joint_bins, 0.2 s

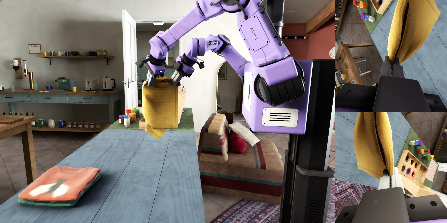R joints 141 34 69 121 -53 -111 63, 478 -135 1137, 57 -31 -76, 58 -50 64, 7. L joints 158 3 30 97 20 -34 -111, 566 -32 1139, 39 -52 -76, -57 51 -64, 7. Torso joints 733. Base. Camera 267 954 1197, 21 -96 -19, -98 -21 0

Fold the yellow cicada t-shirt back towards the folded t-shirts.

128 127 128 127 128 128 128 17 128 128 128 128 128 128 128 14 128 128 128 124
